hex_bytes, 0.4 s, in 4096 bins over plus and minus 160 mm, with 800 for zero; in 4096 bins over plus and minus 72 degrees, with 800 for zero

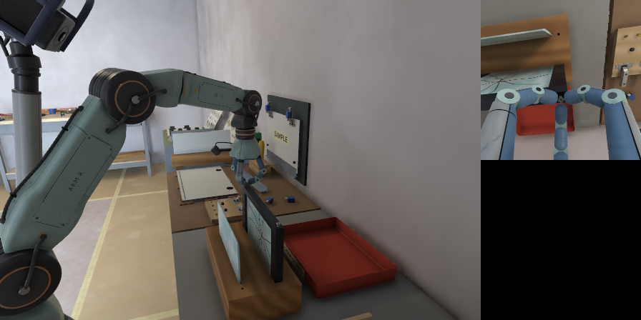R 10 340 821, 0 100 1, 37 0 93, 12, tips 0 -14 133, 12 7 133, -12 7 132. Base. Camera 1374, -1 30 95, 100 2 0

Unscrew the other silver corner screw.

8018028028087F6D5BEA0800800800800800800800800800800800800
